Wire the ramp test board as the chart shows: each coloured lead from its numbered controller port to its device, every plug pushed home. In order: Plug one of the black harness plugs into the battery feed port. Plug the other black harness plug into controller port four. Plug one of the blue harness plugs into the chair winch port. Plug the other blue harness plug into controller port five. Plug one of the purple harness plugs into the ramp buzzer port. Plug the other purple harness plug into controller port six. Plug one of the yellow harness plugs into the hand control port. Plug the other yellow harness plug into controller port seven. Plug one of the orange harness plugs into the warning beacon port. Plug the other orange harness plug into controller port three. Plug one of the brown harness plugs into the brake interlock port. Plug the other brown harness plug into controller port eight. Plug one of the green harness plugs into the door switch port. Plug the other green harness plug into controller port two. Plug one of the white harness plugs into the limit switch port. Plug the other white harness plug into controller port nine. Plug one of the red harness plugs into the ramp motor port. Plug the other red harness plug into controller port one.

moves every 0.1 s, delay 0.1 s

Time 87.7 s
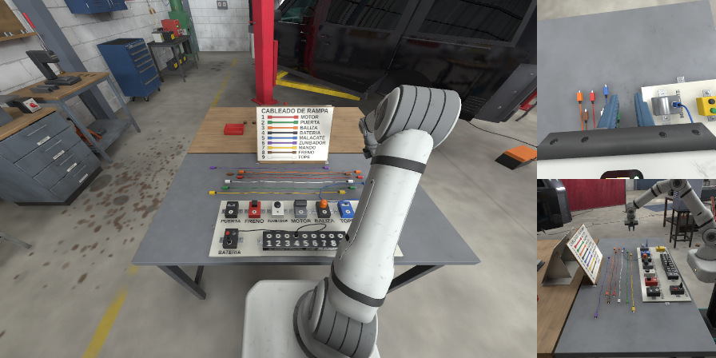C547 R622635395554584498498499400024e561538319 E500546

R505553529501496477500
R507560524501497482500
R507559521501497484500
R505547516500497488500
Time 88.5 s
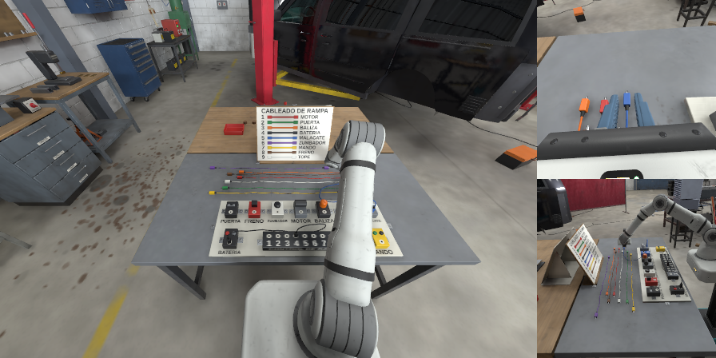C547 R625666410584555503504500400024e559568345 E500546

hold
hold
R503504500500501500500
R507508500
R512514501500501500500
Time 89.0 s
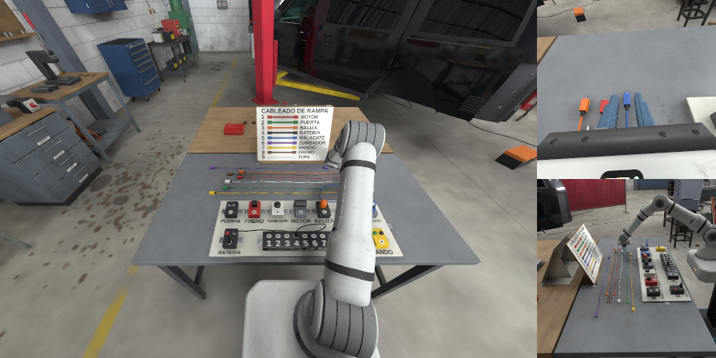C547 R625667410584555503504500400024e559568346 E500546

R514518501500502500500
R512521501
R509519500
R505514500
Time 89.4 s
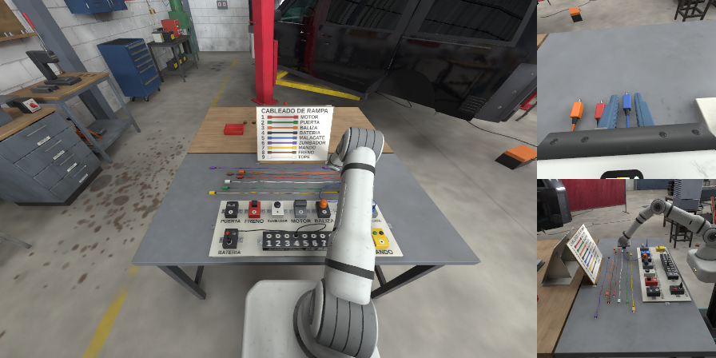C547 R630674410584555501501499400024e563575348 E500546

R503509500
R502504500
hold
R500500499
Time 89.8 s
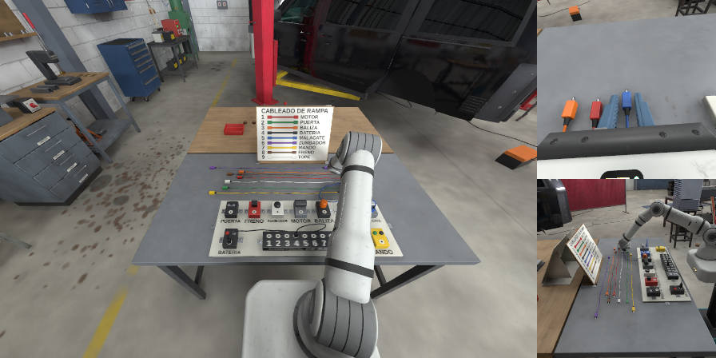C547 R632678410584555501501500400024e564578349 E500546

R499500500500500500476
hold
hold
hold
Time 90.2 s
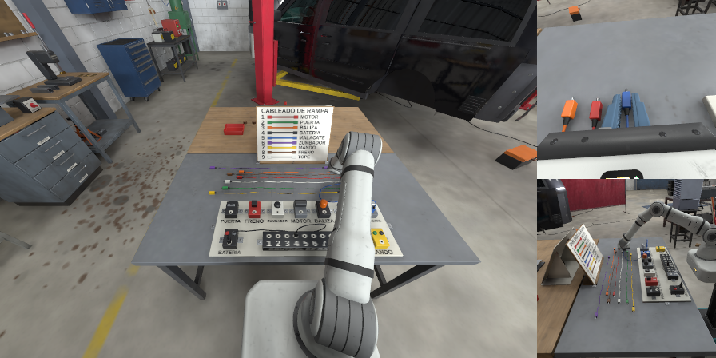C547 R632678410584555501501500400014e564578349 E500546

hold
hold
R499495499
R497487499
R490474497500500503500
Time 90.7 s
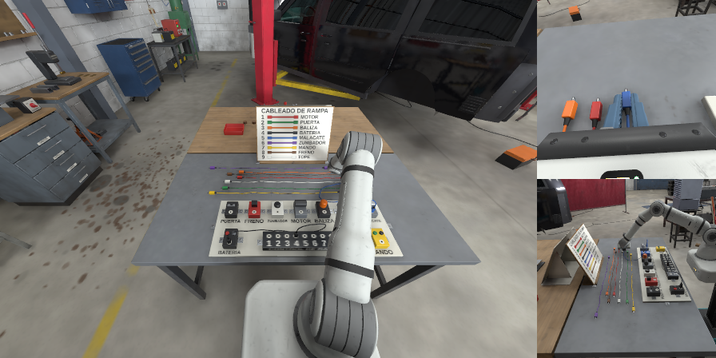C547 R631677410584555501502500400013e564578349 E500546

R483462494500500507500
R475450491500500511500
R470444488500501514500
R467441487499501516500
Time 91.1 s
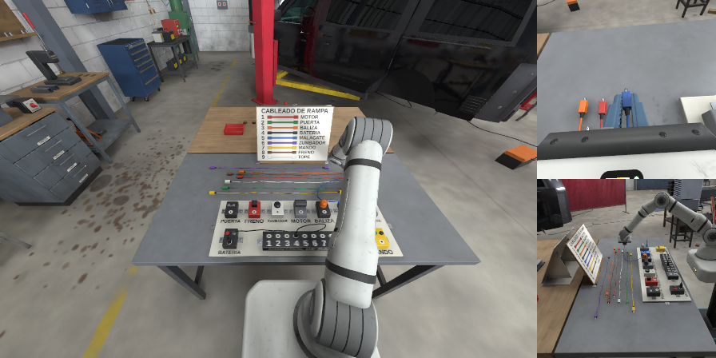C547 R622658407576565501502500400013e559558339 E500546

R465441485499501518500
R463447481499501519500
R461456476499501520500
R457471467499500522500
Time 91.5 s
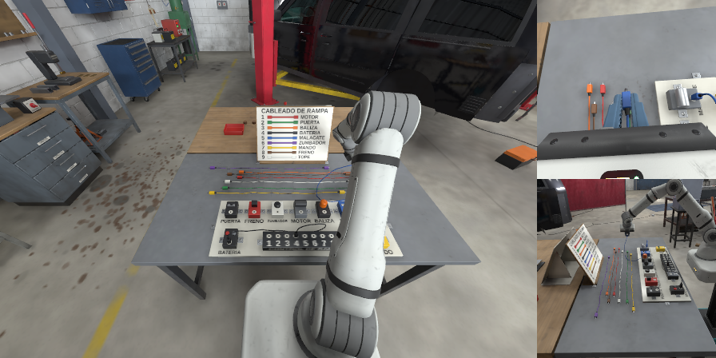C547 R609638401560580501501500400013e554543327 E500546

R454485458499500524500
R451495452499501526500
R450499450499501527500
R450501449499501527500
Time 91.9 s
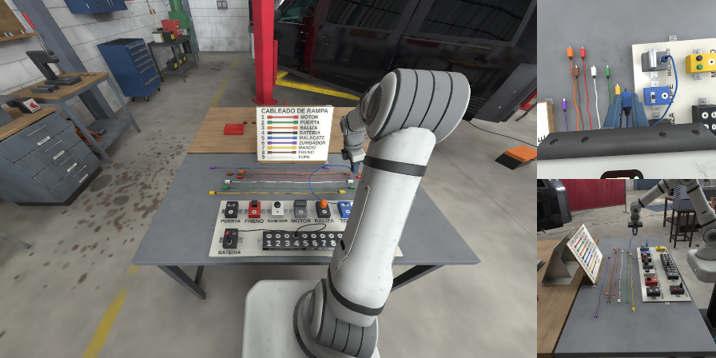C547 R590633385531595500501500400013e550530310 E500546

R450501448499501527500
R449501448499501527500
R449501448499500528500
R449501448499500528500
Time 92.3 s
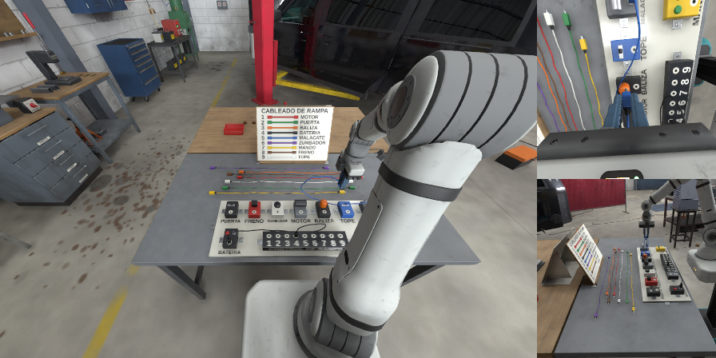C547 R569633364495600500500500400013e547522293 E500546

R449502448499501527500
R450503450499501526500
R453507453500500524500
R462518462500500519500
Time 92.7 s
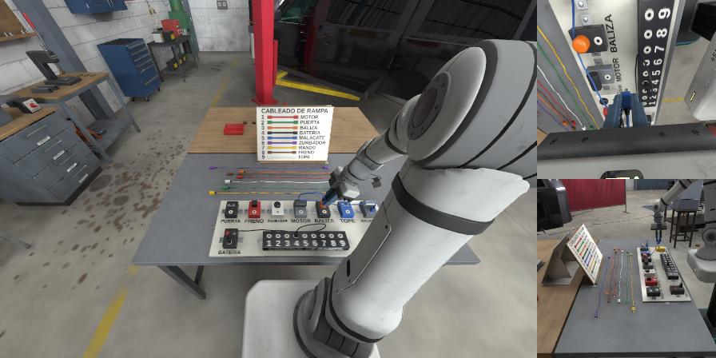C547 R549634344460591501499500400013e545518281 E500546

R471531471499500513500
R481542481499500507500
R489546488
R494538493500500501500
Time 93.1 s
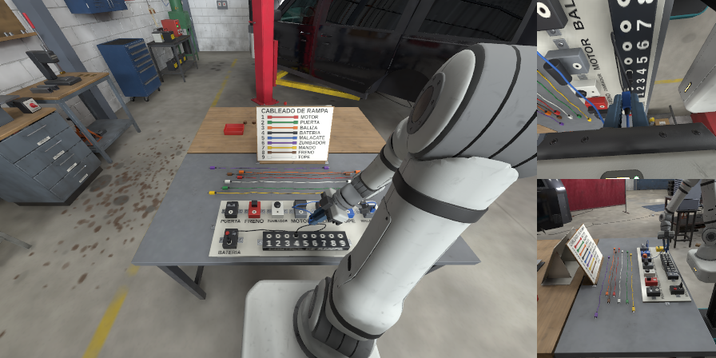C547 R538647333446584500499500400013e547520285 E500546

R497526496
R498512498
R499504499
hold
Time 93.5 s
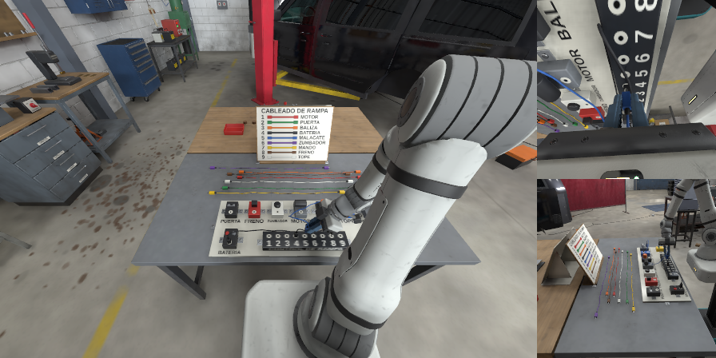C547 R537657332445584500499500400013e552524295 E500546

hold
hold
R500498491500493500500
R501497484500487500500
R501503483500487500500
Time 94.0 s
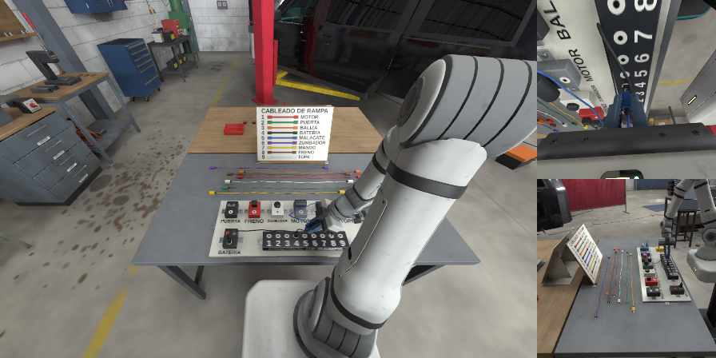C547 R537657331445584499502500400013e552523295 E500546

R500511488500491500500
R500518494
R500519500500500500500
R500513507500506500500
